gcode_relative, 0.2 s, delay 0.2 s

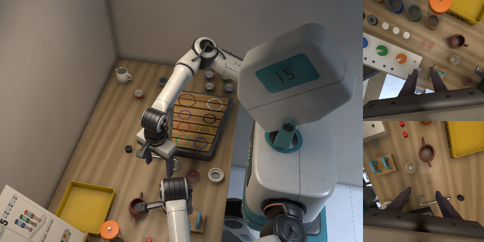R 437 -8 105, -1 0 -100, 91 -42 -1, 82. L 330 220 138, 0 0 -100, 52 -86 0, 41. Base. Camera 231 609 1159, 13 -62 -78, -98 -19 -1

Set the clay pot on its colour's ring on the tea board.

T1 G91 G1 X16.3 Y43.1 Z-6.6 A0.2 B0.2 C8.5 S82.2
